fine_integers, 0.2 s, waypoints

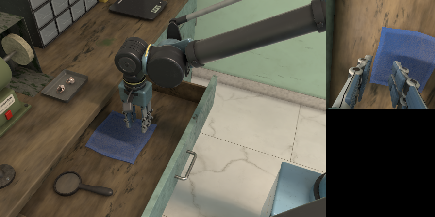R 170 668 120, 0 -1 -100, 2 100 -1, 40. Camera -425 324 868, 64 28 -71, 40 -92 0
16967,66786,12025,302,31411,-131,4006

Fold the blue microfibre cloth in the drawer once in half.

17056,66786,9933,305,31409,-111,4064
